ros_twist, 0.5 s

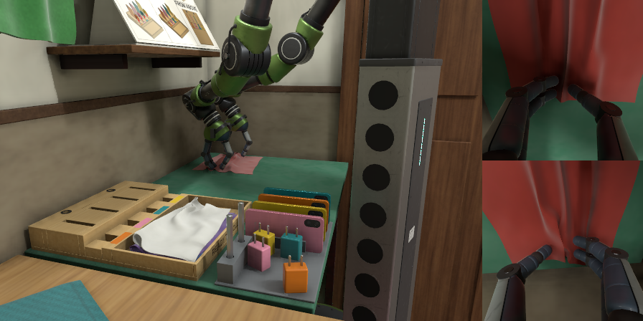R 515 -146 21, 0 0 -100, 94 34 0, 32, tips 0 -25 146, 12 24 147, -12 24 147. L 454 34 18, 0 0 -100, -94 -35 0, 14, tips 0 16 145, 12 -15 147, -12 -16 147. Base. Camera -388 947 350, 61 -75 -25, -78 -63 -1

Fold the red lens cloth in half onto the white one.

right_twist: {linear: {x: 0.000, y: 0.000, z: 0.000}, angular: {x: 0.00, y: 0.00, z: 0.00}}
right_gripper: {position: 0.032}
right_thumb: {thumb_x: 0.000, thumb_y: 0.000, thumb_z: 0.000}
right_index: {index_x: 0.000, index_y: 0.000, index_z: 0.000}
right_middle: {middle_x: 0.000, middle_y: 0.000, middle_z: 0.000}
left_twist: {linear: {x: 0.001, y: 0.000, z: 0.001}, angular: {x: 0.00, y: 0.00, z: 0.00}}
left_gripper: {position: 0.000}
left_thumb: {thumb_x: 0.000, thumb_y: -0.013, thumb_z: 0.001}
left_index: {index_x: 0.000, index_y: 0.014, index_z: 0.000}
left_middle: {middle_x: 0.000, middle_y: 0.016, middle_z: 0.000}
cmd_vel: {linear: {x: 0.000, y: 0.000}, angular: {z: 0.000}}
